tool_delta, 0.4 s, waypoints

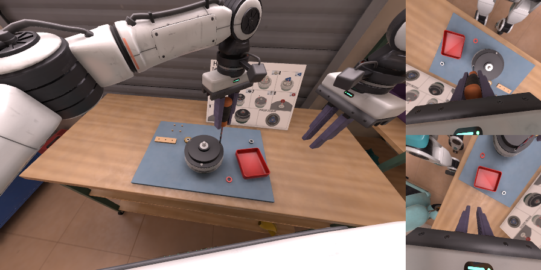R 311 300 241, -1 100 0, -22 0 98, 20. L 64 303 319, 0 100 0, -86 0 -51, 29. Base. Head -8 49. Camera 510, 0 75 66, 100 0 0

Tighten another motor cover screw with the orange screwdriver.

R500500500 L501498501500500604471 B500500500
